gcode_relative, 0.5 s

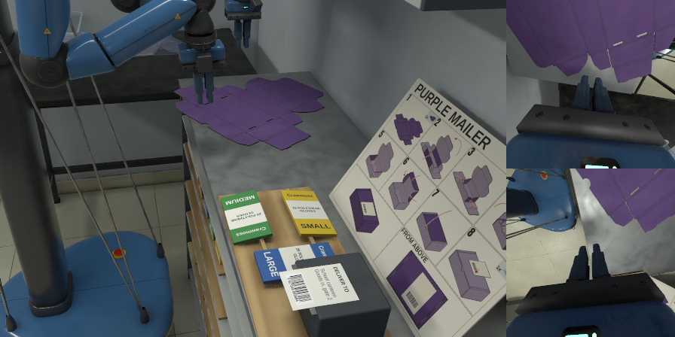R 339 -167 140, 5 1 -100, 100 0 5, 12. L 503 171 140, 1 -1 -100, -100 0 -1, 12. Base. Camera 175 -1204 637, 22 81 -55, 97 -24 4

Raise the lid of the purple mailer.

M100 (base) 7.2 6.1 -0.1
